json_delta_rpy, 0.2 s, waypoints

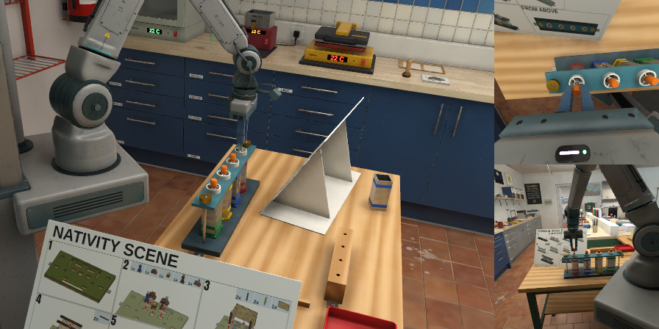R 474 -79 184, 1 0 -100, -77 -64 -1, 14. Base. Camera -248 -1070 714, 54 71 -45, 82 -57 8

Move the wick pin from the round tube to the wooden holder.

{"arm": {"position": {"x": 0.0, "y": 0.2, "z": 46.6}, "grip": 0.04}, "base": {"forward": -0.2, "left": 0.0, "turn_left": 0.0}}
